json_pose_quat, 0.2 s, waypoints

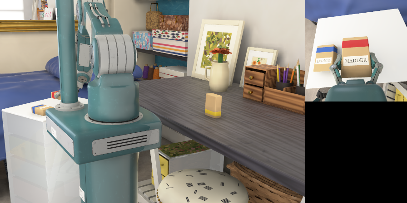R 80 724 741, -31 72 -62, 93 37 -2, 58. Base. Camera -382 -885 1126, 50 83 -25, 86 -51 1
{"arm": {"position": [0.080, 0.724, 0.741], "rotation": [0.367, -0.509, -0.743, -0.235], "gripper": 0.058}, "base": [0.000, 0.000, 0.000]}

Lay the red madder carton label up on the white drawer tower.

{"arm": {"position": [0.077, 0.737, 0.710], "rotation": [0.379, -0.498, -0.743, -0.239], "gripper": 0.048}}
